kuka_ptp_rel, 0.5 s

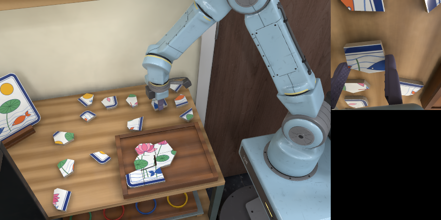R joints 45 30 15 116 -24 42 -45, 432 -250 881, 0 0 -100, -23 97 0, 55. Torso joints 469. Base. Camera 568 486 1648, -14 -67 -73, -98 21 -1

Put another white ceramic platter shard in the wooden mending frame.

PTP_REL {A1 -10.13, A2 -6.29, A3 -3.05, A4 2.86, A5 4.28, A6 2.92, A7 26.76}
GRIP(50.4)
